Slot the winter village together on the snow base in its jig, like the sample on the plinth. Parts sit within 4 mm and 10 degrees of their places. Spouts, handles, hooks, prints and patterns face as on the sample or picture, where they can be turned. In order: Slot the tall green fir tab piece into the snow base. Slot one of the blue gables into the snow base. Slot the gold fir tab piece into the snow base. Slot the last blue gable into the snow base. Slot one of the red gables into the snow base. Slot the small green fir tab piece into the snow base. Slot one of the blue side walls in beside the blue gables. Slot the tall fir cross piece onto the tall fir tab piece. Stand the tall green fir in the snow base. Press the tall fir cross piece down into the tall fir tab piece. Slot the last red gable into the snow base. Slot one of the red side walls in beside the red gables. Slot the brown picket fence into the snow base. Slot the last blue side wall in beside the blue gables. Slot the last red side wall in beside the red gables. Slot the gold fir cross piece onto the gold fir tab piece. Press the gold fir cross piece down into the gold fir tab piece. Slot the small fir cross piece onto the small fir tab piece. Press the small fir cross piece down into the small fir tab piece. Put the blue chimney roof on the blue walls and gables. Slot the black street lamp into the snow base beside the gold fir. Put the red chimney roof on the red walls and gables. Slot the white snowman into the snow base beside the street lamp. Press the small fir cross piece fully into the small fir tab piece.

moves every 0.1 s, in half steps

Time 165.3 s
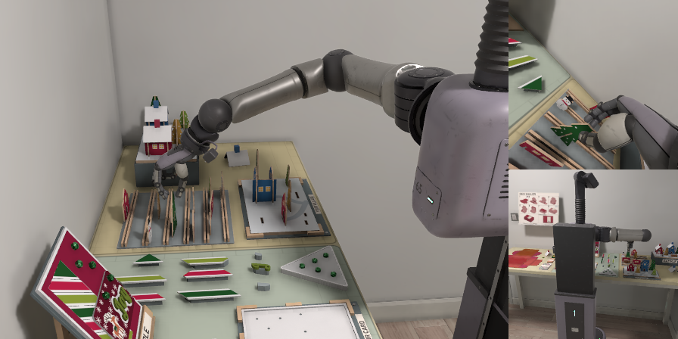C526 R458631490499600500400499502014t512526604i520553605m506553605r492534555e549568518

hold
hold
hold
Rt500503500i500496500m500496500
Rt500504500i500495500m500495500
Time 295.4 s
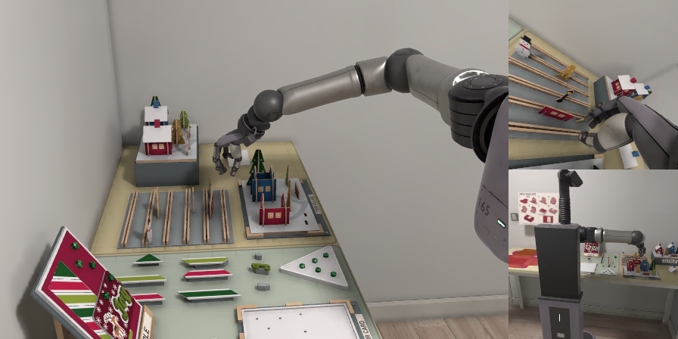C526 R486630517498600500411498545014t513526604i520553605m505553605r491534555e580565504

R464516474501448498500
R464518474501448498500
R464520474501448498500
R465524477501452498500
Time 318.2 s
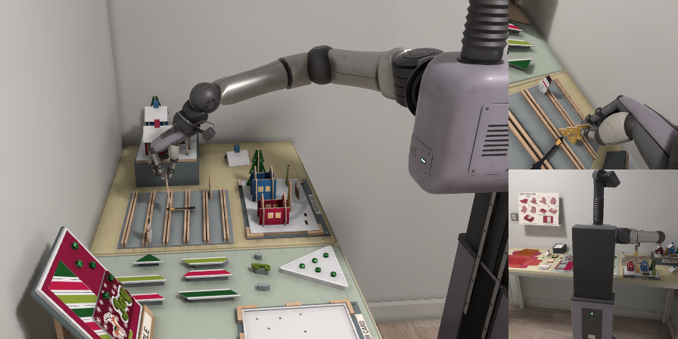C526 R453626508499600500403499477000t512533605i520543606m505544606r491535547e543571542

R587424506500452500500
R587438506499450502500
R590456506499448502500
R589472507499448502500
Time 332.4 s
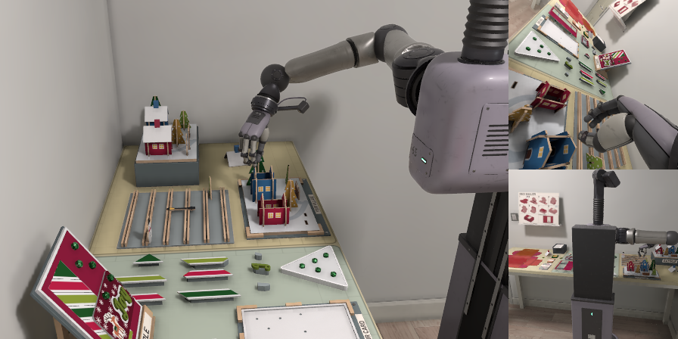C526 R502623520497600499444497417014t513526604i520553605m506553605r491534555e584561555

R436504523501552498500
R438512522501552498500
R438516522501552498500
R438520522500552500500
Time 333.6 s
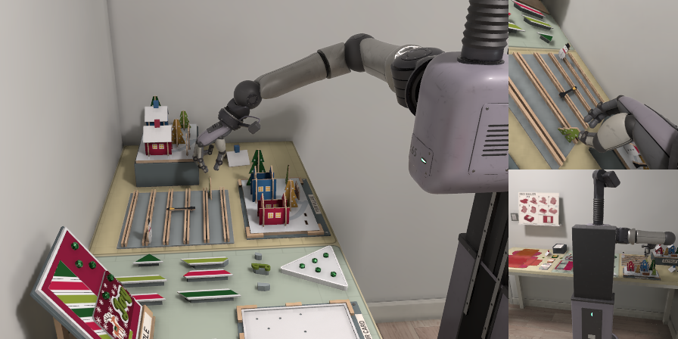C526 R475634531500600500402500478014t513526604i520553605m506553605r491534555e567566553

hold
hold
hold
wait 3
R501506498
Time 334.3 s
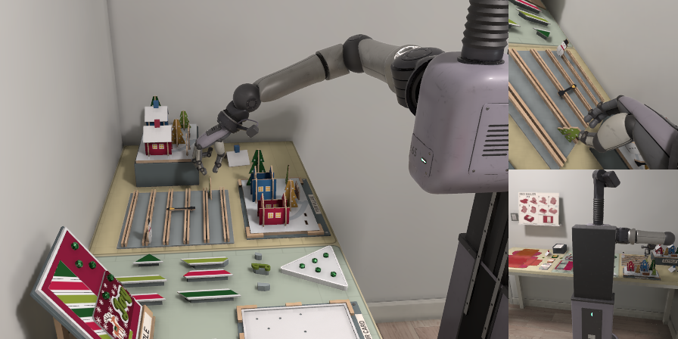C526 R475635531500600500402500480014t513526604i520553605m506553605r491534555e566567553

R501514498498502499500
R501532498
R500542497
R500540497500500500500
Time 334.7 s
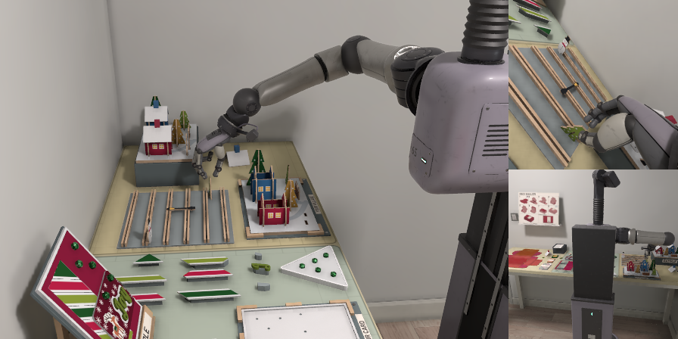C526 R475639531500600500402500481014t513526604i520553605m506553605r491534555e565567553

R500528497
R501516498
hold
hold
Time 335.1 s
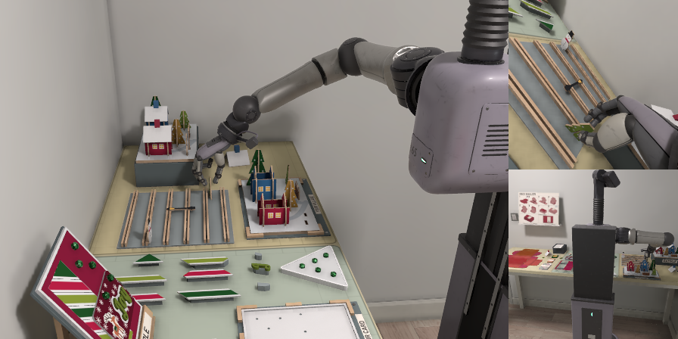C526 R475643531500600500402500480014t513526604i520553605m506553605r491534555e564568552

hold
hold
Rt499504500i500495500m500496500
hold
Rt500504500i500495500m500496500
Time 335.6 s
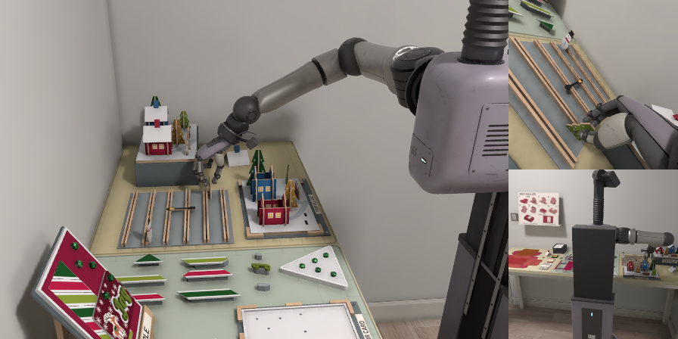C526 R475643531500600500402500480007t512529604i520548605m506550605r491534555e564568552

Rt500504500i500495500m500496500
Rt500504500i500495500m500496500
Rt500504500i500495500m500495500
Rt500501500m500495500
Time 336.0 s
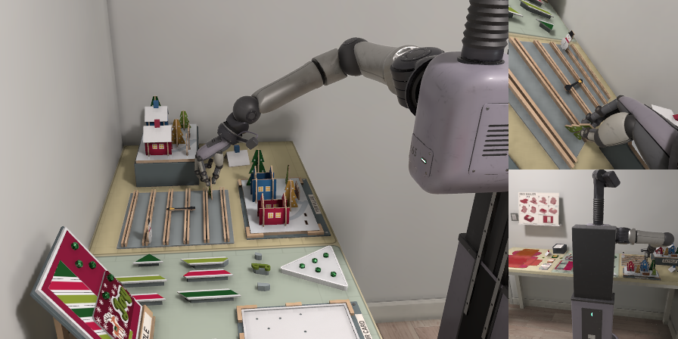C526 R475643531500600500402500480001t513532605i521544606m506546606r491534555e564568552

Rt500503499i499497499m500499500
Rt501507497i498497498m499499498r500500498
hold
Rt501508498i499497499m500497499r500500497
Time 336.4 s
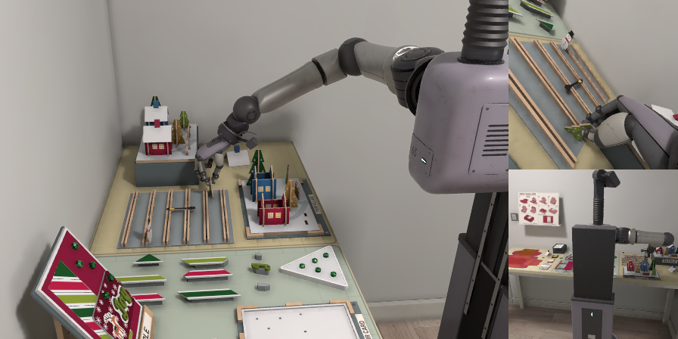C526 R475643531500600500402500480000t512533604i520544605m505546605r491534554e564568552

Ri499496499
hold
Ri499495498m499496498r500500498
hold
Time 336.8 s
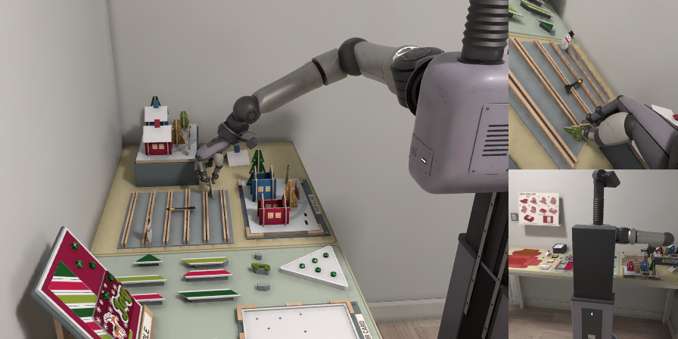C526 R475643531500600500402500480000t512533605i520543606m505545605r491534551e564568552

hold
R501484498t501510497i499495499m500495498r500501498
R506468499500496500500t501511496i499494498
R518450503500486500500r500501498
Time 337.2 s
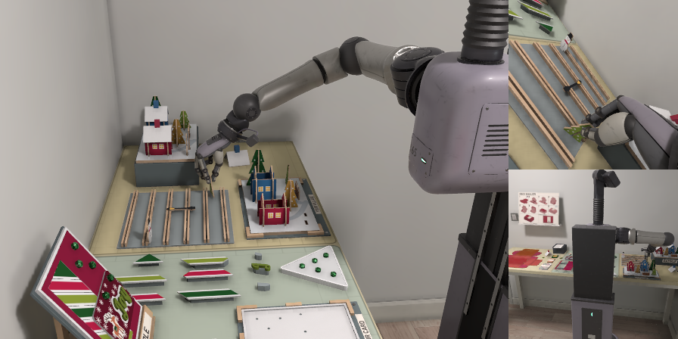C526 R475640531500600500402500479000t512533605i521543606m506545606r491535549e564568552

R531440508499474502500r500501498
R545436510499462502500
R554436514499454502500m499494497
R558436515499450502500
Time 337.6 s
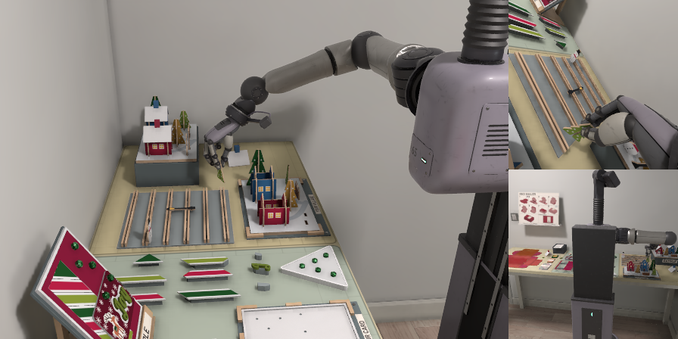C526 R482631533500600499408499461000t512533605i521543606m505545606r491536547e571565554

R561438514499448502500
R561438514498448503500
R561440514498446503500e543484502
R561440514498446503500e540484499
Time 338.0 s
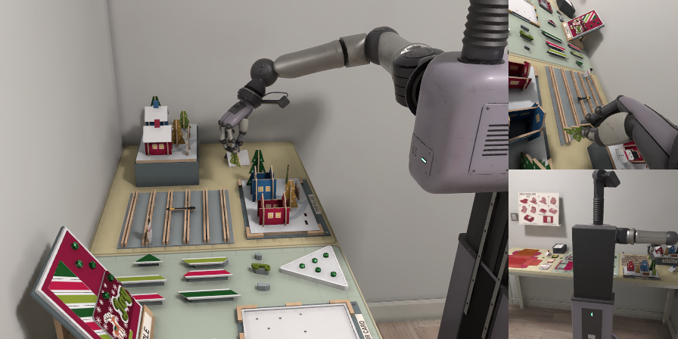C526 R491622536499600498422498437000t512533605i521543606m505545605r491536547e580562555

R560440516499446502500
R560444516497448500500
R560450516497448500500
R560464516497448500500
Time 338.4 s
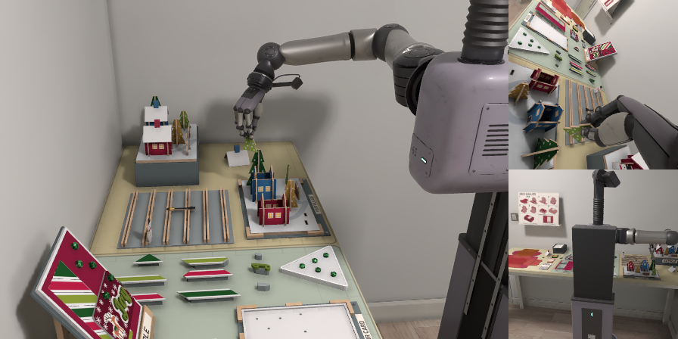C526 R501613539498600497443496418000t512533605i521543606m505545605r491536547e585560555

R560476516497448500500
R560488516498448499500
R560496516498448499500
R560508516498448499500
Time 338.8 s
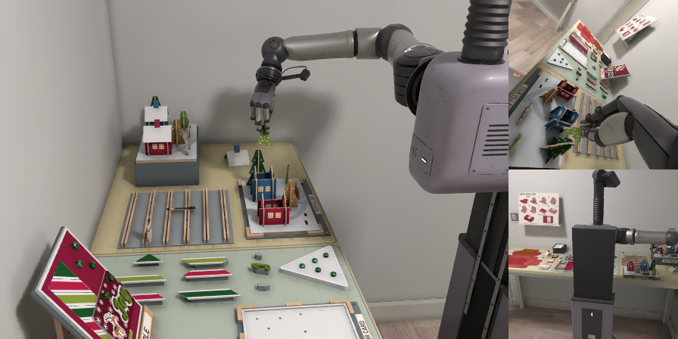C526 R510611542500600495468495405000t512533605i521543606m505545605r491536547e587560555

R560520516497448500500
R561536514498448499500
R560548516498450499500
R554554514498454499500
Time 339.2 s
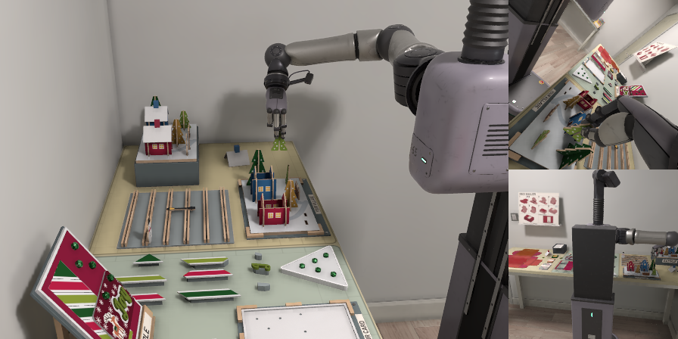C526 R520617544501600494495494400000t512533605i521543606m505545605r491536547e588561555

R546554511498460499500
R530548507500472500500
R518540503t502511496i497494498
R507526500
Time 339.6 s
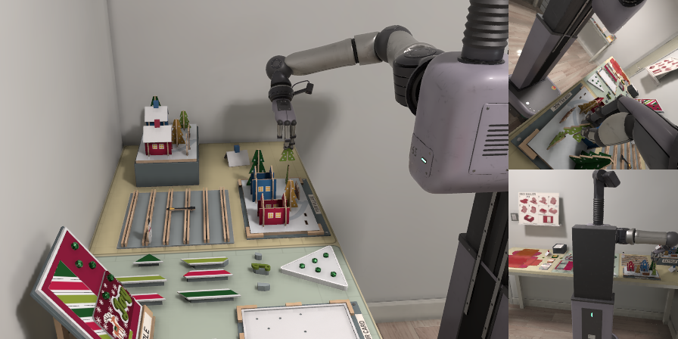C526 R525624546502600494510494401000t512533604i520543606m505545605r491536547e587561555

hold
R501504498
hold
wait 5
R502500497495508496500
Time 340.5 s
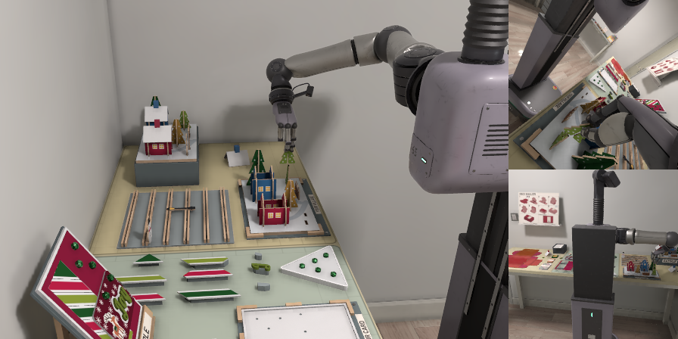C526 R525626546502600494510494401000t512533604i520543606m505545605r491536547e587561555

R504500498493514493500
R504502498493514493500
R504502498496510495500
hold
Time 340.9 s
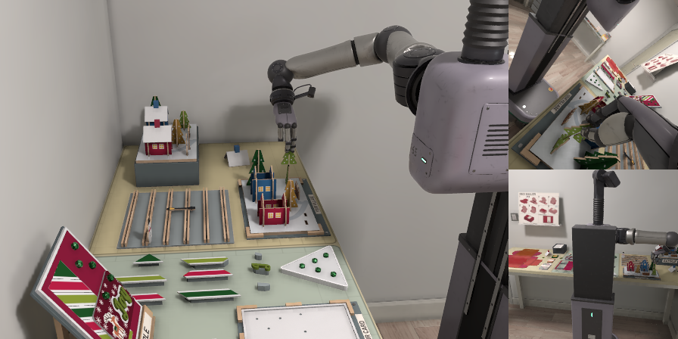C526 R526626546505599491503490401000t512533604i520543606m505545605r491536547e587561555

hold
hold
R498498499
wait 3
R500500497502500501500
R498502499
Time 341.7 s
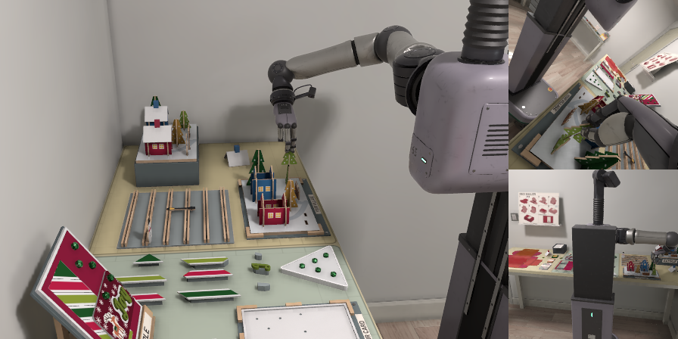C526 R526626546505599491503490400000t512533604i520543606m505545605r491536547e587561555

R498504499
R498506499
R498508499
R500512497
